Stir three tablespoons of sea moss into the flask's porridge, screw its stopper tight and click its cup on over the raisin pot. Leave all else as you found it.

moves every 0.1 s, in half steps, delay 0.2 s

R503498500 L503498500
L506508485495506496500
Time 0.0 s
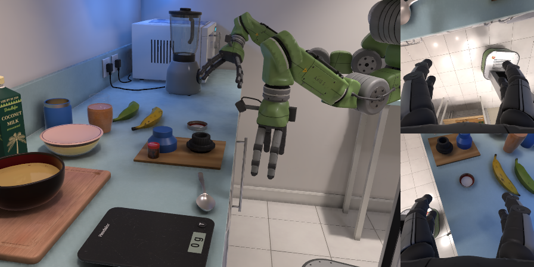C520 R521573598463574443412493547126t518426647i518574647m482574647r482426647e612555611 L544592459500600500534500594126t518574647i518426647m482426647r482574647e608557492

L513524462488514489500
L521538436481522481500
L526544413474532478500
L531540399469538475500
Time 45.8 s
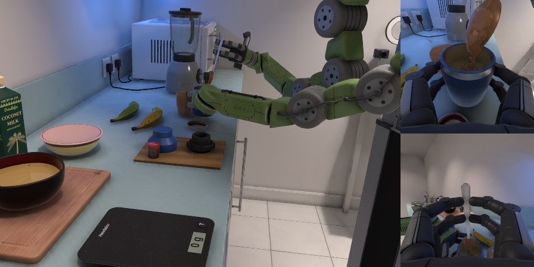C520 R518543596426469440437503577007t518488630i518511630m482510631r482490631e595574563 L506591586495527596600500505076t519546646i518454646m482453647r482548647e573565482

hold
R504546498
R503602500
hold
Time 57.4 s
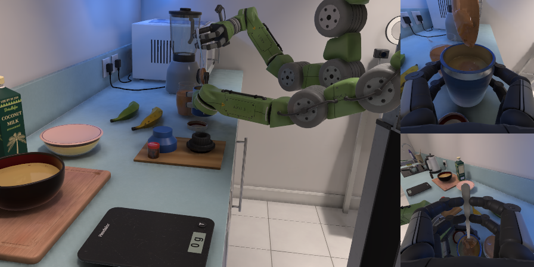C520 R495540582430541442438504578007t518488630i518511630m482510631r482490631e580559570 L506591586495527596600500506076t519546646i518454646m482453647r482548647e573564482

R429508547513502485500
R434512556509502491500
R461524541504502498500
R490534520499502504500
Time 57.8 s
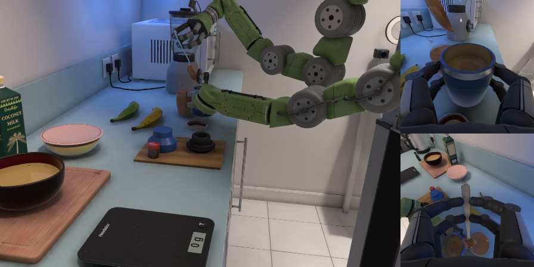C520 R480542589436556447438504578007t518488630i518511630m482510631r482490631e569550576 L506591586495527596600500506076t519546646i518454646m482453647r482548647e573564482

R509542509496502509500
R515546506495502511500
R514550505494502508500
R511552505495500506500
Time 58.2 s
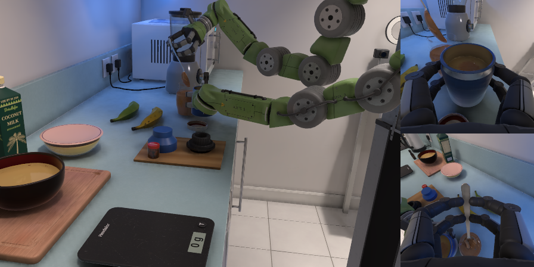C520 R478552594434552446439503579007t518488630i518511630m482510631r482490631e568554579 L506591586495527596600500505076t519546646i518454646m482453647r482548647e573564482

R509554504496500505500
R509552501
R507546500
R509536501501500498500
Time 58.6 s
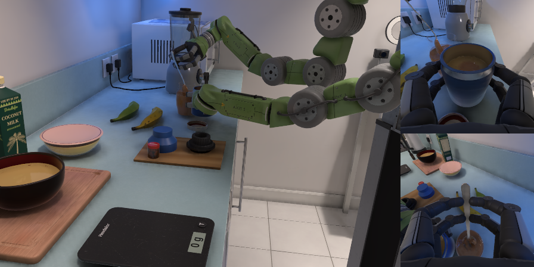C520 R479563596432548445439504579007t518488630i518511630m482510631r482490631e571560577 L506591586495527596600500505076t519546646i518454646m482453647r482548647e573564482

R509522501502500497500
R506508499504500495500
R499498494508500489500
R491492489515500483500
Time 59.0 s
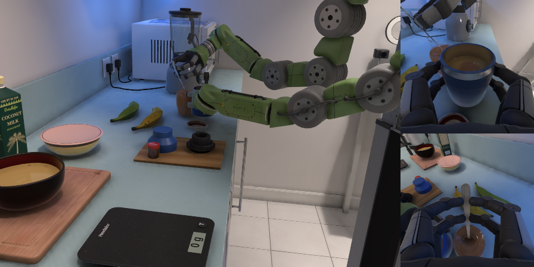C520 R480570596433550445439504579007t518488630i518511630m482510631r482490631e572563576 L506591586495527596600500505076t519546646i518454646m482453647r482548647e573564482

R482484480519500477500
R474478474521500471500
R468476472526500467500
R468482469527500466500
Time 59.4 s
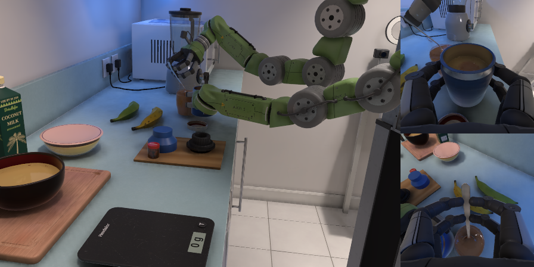C520 R476568593443568453439504579007t518488630i518511630m482510631r482490631e565556576 L506591586495527596600500505076t519546646i518454646m482453647r482548647e573564482

R468482469527500466500
R470486470527500466500
R472500474530500462500
R476514475534500456500
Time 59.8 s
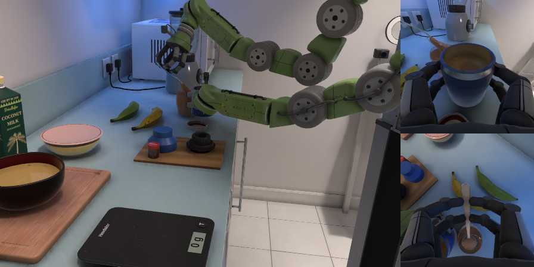C520 R469566588461586467440503580007t518488630i518511630m482510631r482490631e556547573 L506591586495527596600500505076t519546646i518454646m482453647r482548647e573564482

R482528480537500453500
R492536487538500454500
R503530490533500462500
R510518490524500473500
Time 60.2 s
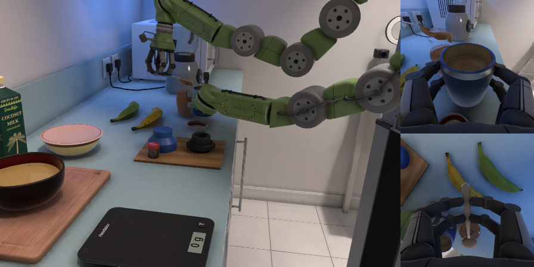C520 R465572585493599491440503580007t518488630i518511630m482510631r482490631e541534566 L506591586495527596600500506076t519546646i518454646m482453647r482548647e573564482

R521508481513500485500
R532502469506500492500
R550498448501500498500
R562496431498500503500
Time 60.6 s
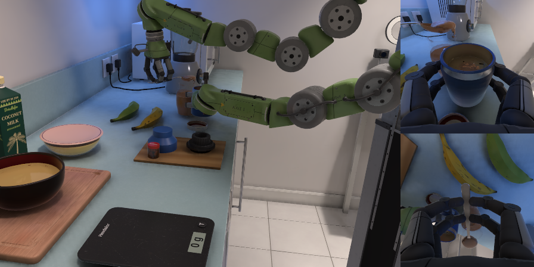C520 R468576582511599506441502581007t518488630i518511630m482510631r482490631e534529560 L506591586495527596600500505076t519546646i518454646m482453647r482548647e573564482

R559494432496500505500e558516468
R548488448493500507500e548514481
R527468470482500521500t500502499m500497499
R512446494469502537500
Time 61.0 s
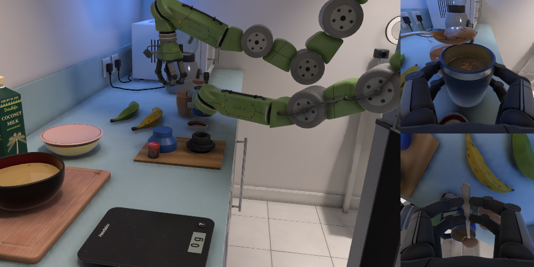C520 R479575569508600505441500580007t518488630i518511630m482510631r482490631e546532553 L506591586495527596600500505076t519546646i518454646m482453647r482548647e573564482

R516426512455500552500e565526537 Le496494502
R528412520449500564500e573552546 Le496492502
R542414528448500568500
R553424533449500567500e545530523 Le497508500
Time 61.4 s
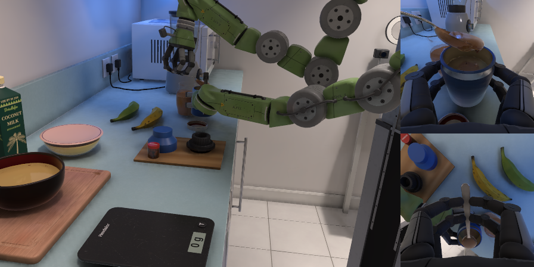C520 R482560569470592475440502580007t518488630i518511630m482510631r482490631e564540559 L506591587495527596600500505076t519546646i518454646m482453647r482548647e573564482

R561438542449500564500
R569454548450500565500
R577468554450498565500
R581478559450498565500
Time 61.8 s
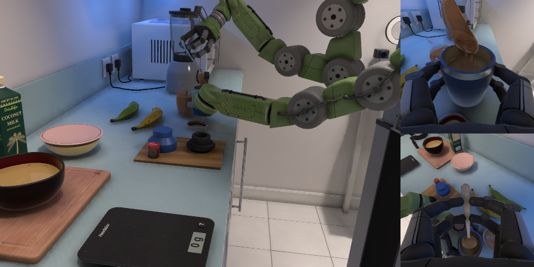C520 R492547576437559449439504579007t518488630i518511630m482510631r482490631e578548563 L506591586495527596600500505076t519546646i518454646m482453647r482548647e573565482

R579492558454500560500
R573502553458500554500
R562508545464500546500
R550512536472500539500
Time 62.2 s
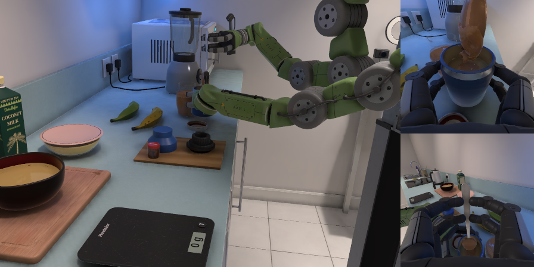C520 R509542589422500437437503578007t518488630i518511630m482510631r482490631e593562562 L506591586495527596600500505076t519546646i518454646m482453647r482548647e573565482

R538510525479500529500
R529506518485500521500
R519502509491500513500
hold
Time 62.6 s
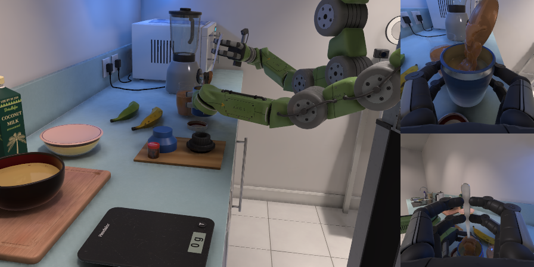C520 R518543596425472440437502577007t518488630i518511630m482510631r482489631e595567563 L506591586495527596600500505076t519546646i518454646m482453647r482548647e573565482

hold
hold
Re498540506 Le499494502
hold
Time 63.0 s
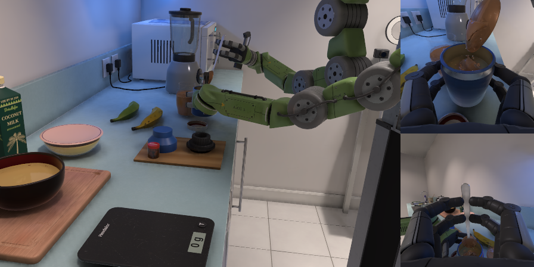C520 R518544596426469440437502577007t518488630i518511630m482510631r482489631e595567562 L506591586495527596600500505076t519546646i518454646m482453647r482548647e573565482

R504490498
R504464498
R502448497e495504511 Le499494502
R502452497
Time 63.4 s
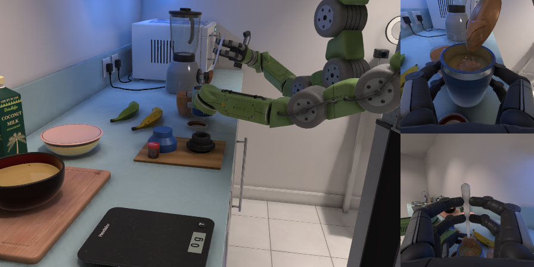C520 R518541596426469440437502577007t518488630i518511630m482510631r482489631e595572563 L506591586495527596600500505076t519546646i518454646m482453647r482548647e573565482

R504486498
R504562498
R504602498
R504550498
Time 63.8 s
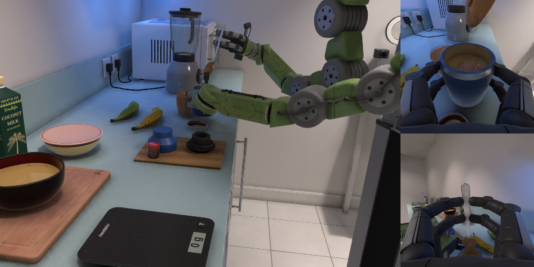C520 R518537596426470440437502577007t518488630i518511630m482510631r482489631e594572564 L506591586495527596600500505076t519546646i518454646m482453647r482548647e573564482

R504490498
R505474496
R505482496
R502490497
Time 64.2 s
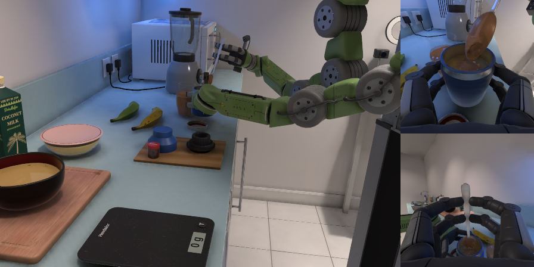C520 R518546596426469440437502577007t518488630i518511630m482510631r482489631e595575563 L506591586495527596600500505076t519546646i518454646m482453647r482548647e573564482

Rt500502500r500506496
hold
hold
hold
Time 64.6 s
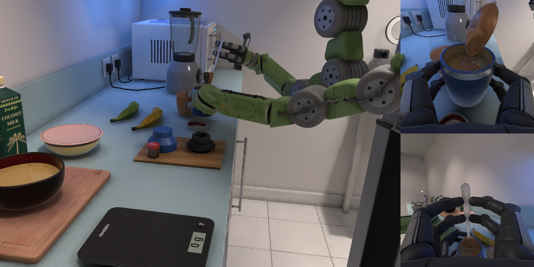C520 R518545596426470440437502577007t518488630i518511630m482510631r482489631e595575563 L506591586495527596600500505076t519546646i518454646m482453647r482548647e573564482

hold
hold
hold
hold
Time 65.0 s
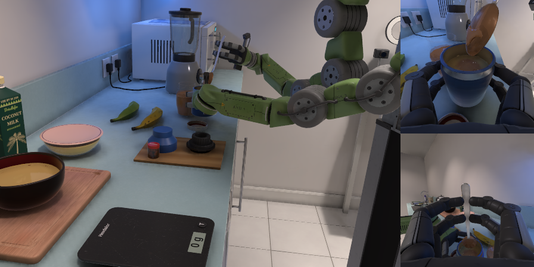C520 R518545596426469440437502577007t518488630i518511630m482510631r482489631e595575563 L506591586495527596600500505076t519546646i518454646m482453647r482548647e573564482

hold
hold
hold
hold
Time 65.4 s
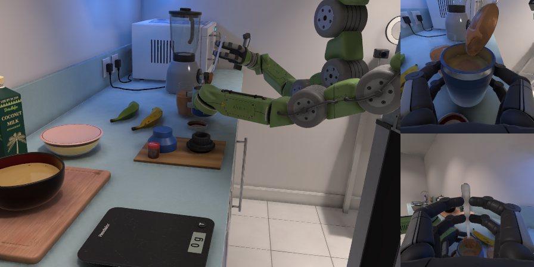C520 R518545596426469440437502577007t518488630i518511630m482510631r482489631e595575563 L506591586495527596600500505076t519546646i518454646m482453647r482548647e573564482

R478488476515500479500
R448482455533500457500
R437494444539500449500
R437514444538500451500
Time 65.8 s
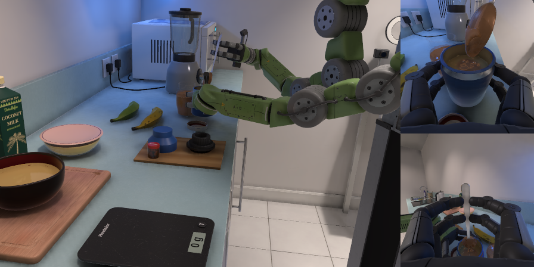C520 R514544593423483438437503577007t518488630i518511630m482510631r482489631e594574563 L506591587495527596600500505076t519546646i518454646m482453647r482548647e573564482

R444532452533500457500
R452546460525502469500
R463554473513502482500
R475556484505500494500
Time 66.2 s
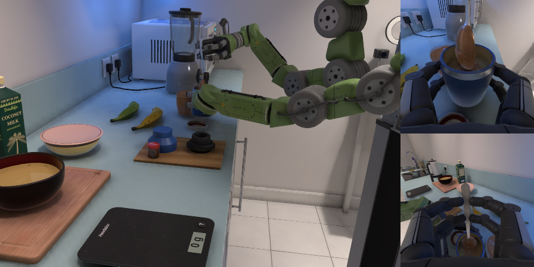C520 R500550582425525439437503578007t518488630i518511630m482510631r482489631e589568564 L506591586495527596600500505076t519546646i518454646m482453647r482548647e573564482

R500546510
R525534533
R545504533
R551472518
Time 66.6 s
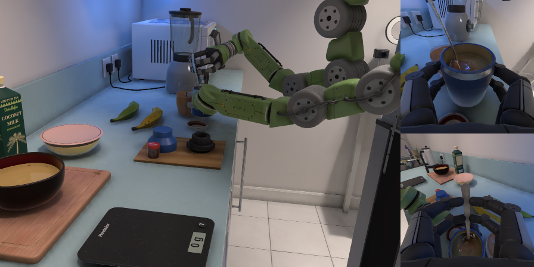C520 R497562582426531440438504578007t518488630i518511630m482510631r482489631e587570563 L506591586495527596600500505076t519546646i518454646m482453647r482548647e573564482

R536450491
R511444468
R482462457
R459490461
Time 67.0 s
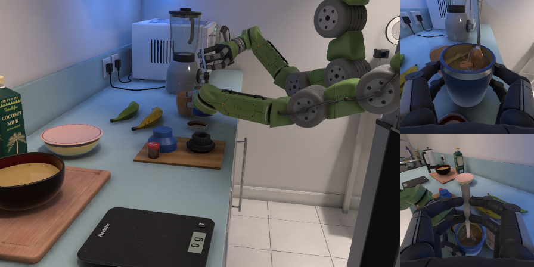C520 R504554583426531440438503579007t518488630i518511630m482510631r482489631e590568563 L506591586495527596600500505076t519546646i518454646m482453647r482548647e573564482

R457524481500500500500
R469546505
R497548528
R526532539
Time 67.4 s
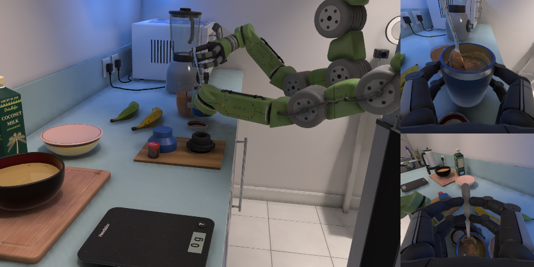C520 R496558579426531440438504578007t518488630i518511630m482510631r482489631e587570562 L506591586495527596600500505076t519546646i518454646m482453647r482548647e573564482

R547502531
R553472516
R536450491
R511446468
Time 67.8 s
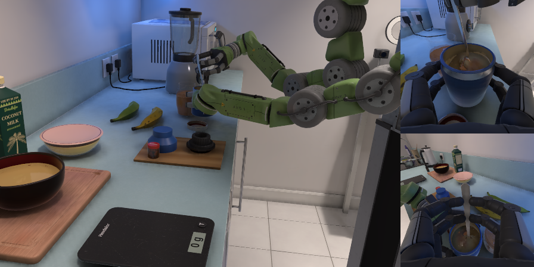C520 R503560586426531440438503579007t518488630i518511630m482510631r482489631e590569563 L506591587495527596600500505076t519546646i518454646m482453647r482548647e573564482

R481464459
R459490461
R458522479
R469546505
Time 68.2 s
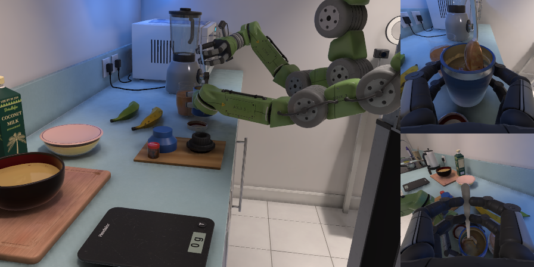C520 R501553580426531440438503579007t518488630i518511630m482510631r482489631e590568562 L506591586495527596600500505076t519546646i518454646m482453647r482548647e573564482

R497548528
R526532539
R547500531
R553472516
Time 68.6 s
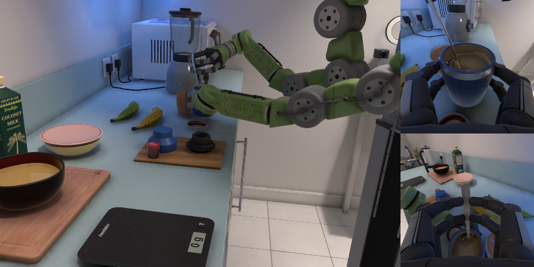C520 R497562582426531440438504578007t518488630i518511630m482510631r482489631e587570563 L506591586495527596600500505076t519546646i518454646m482453647r482548647e573564482

R534452490
R511446468
R481462459
R459490461
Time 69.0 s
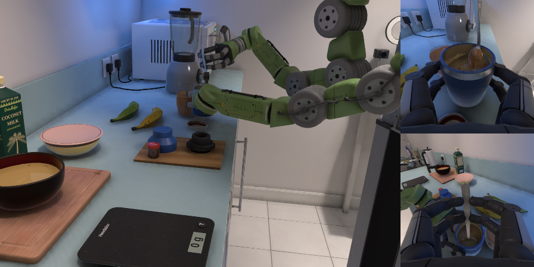C520 R504556584426531441438503579007t518488630i518511630m482510631r482489631e590568563 L506591586495527596600500505076t519546646i518454646m482453647r482548647e573564482

R458524479
R469546505
R497546528
R526534539
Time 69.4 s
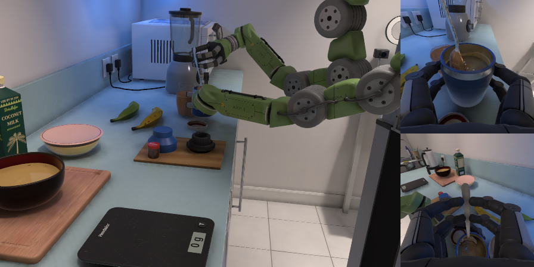C520 R496557578426531440438504578007t518488630i518511630m482510631r482489631e588569561 L506591586495527596600500506076t519546646i518454646m482453647r482548647e573564482

R547502531
R553472516
R536450491
R511444468
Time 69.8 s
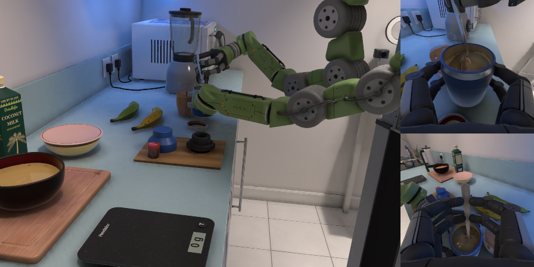C520 R502561586426531440438504578007t518488630i518511630m482510631r482489631e589570563 L506591587495527596600500505076t519546646i518454646m482453647r482548647e573564482

R481464459
R459490461
R457522481
R469546505
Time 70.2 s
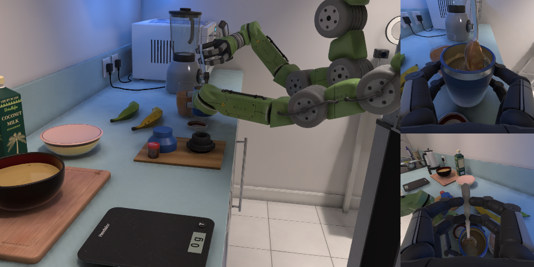C520 R501553579426531440438504579007t518488630i518511630m482510631r482489631e590567562 L506591586495527596600500505076t519546646i518454646m482453647r482548647e573564482

R498548526
R527534537
R545502533
R551472518
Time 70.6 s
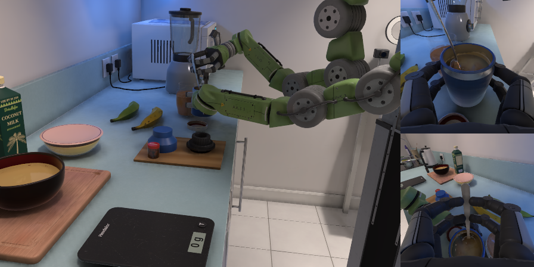C520 R497562582426531440438504578007t518488630i518511630m482510631r482489631e588570562 L506591586495527596600500505076t519546646i518454646m482453647r482548647e573564482

R536450491
R511444468
R481464459
R463486459
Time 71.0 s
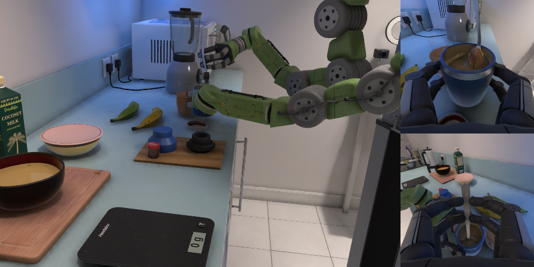C520 R505555584426531441438503579007t518488630i518511630m482510631r482489631e590568563 L506591586495527596600500505076t519546646i518454646m482453647r482548647e573564482

R472498474
hold
R504496498
hold
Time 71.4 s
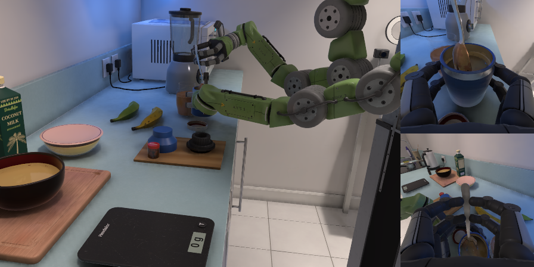C520 R498553578426531440438504578007t518488630i518511630m482510631r482489631e589568561 L506591586495527596600500505076t519546646i518454646m482453647r482548647e573564482

hold
Rt500503498i500495497r500506495
hold
hold
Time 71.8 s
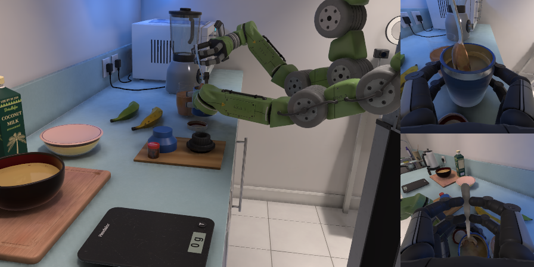C520 R499553578426531440438503578007t518488630i518511630m482510631r482490631e589568561 L506591586495527596600500505076t519546646i518454646m482453647r482548647e573564482

hold
hold
hold
hold
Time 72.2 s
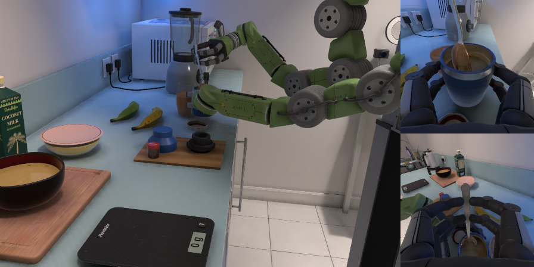C520 R498553578426531440438503578007t518488630i518511630m482510631r482490631e589568561 L506591586495527596600500505076t519546646i518454646m482453647r482548647e573564482

hold
R504498498
hold
hold
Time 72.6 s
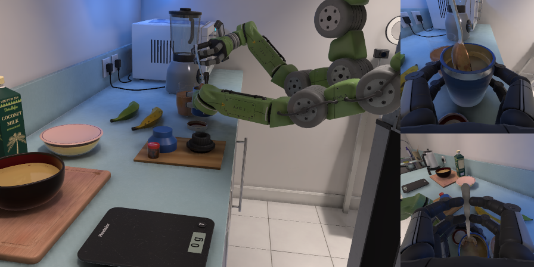C520 R499553578426531440438503578007t518488630i518511630m482510631r482490631e589568561 L506591586495527596600500505076t519546646i518454646m482453647r482548647e573564482

hold
R489536502
R479564509
R497526525
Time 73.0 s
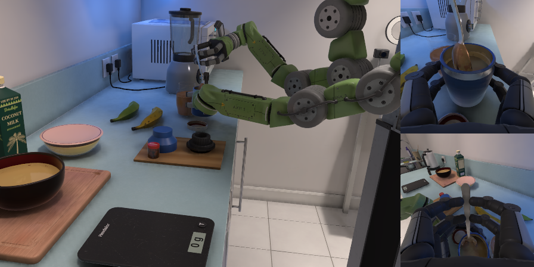C520 R497556578426531440438503578007t518488630i518511630m482510631r482489631e588569561 L506591586495527596600500505076t519546646i518454646m482453647r482548647e573564482

R523470536
R545448533
R553454516
R537484490
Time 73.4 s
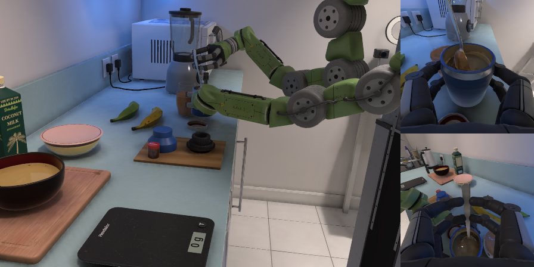C520 R500555585426531440438504578007t518488630i518511630m482510631r482490630e588567565 L506591587495527596600500505076t519546646i518454646m482453647r482548647e573564482

R511514468
R481540459
R459552461
R458538479
